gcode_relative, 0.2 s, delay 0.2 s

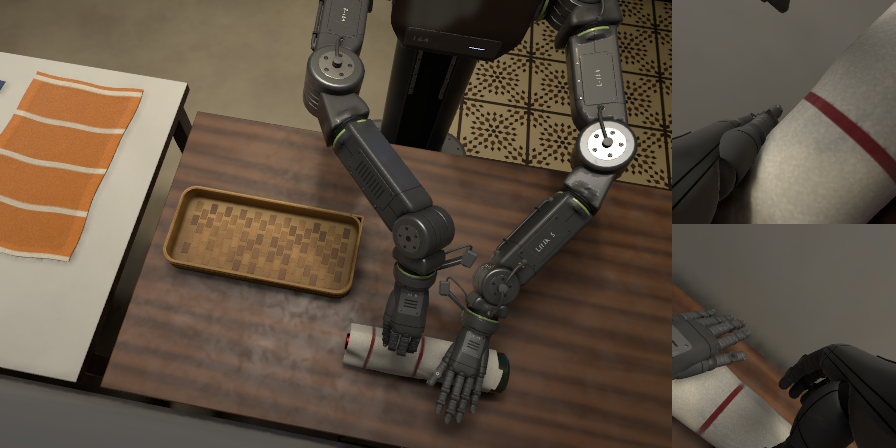R 711 -1 138, 3 5 -100, 100 -1 3, 56, tips 12 5 105, 18 74 105, 3 73 105, -11 74 102, -23 75 92. L 767 93 26, 44 -9 -89, -88 15 -45, 25, tips 46 -87 64, 22 -120 82, 4 -129 86, -15 -120 84, -33 -102 74. Base. Camera 900 -110 973, -39 -5 -92, -19 98 2

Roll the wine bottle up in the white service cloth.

T1 G91 G1 X0.8 Y-1.1 Z-0.3 A0.0 B0.0 C0.0 S56.2
T2 G91 G1 X0.5 Y0.0 Z3.7 A0.0 B0.0 C0.0 S25.9
T2 M100 (thumb) 1.5 0.7 -0.4
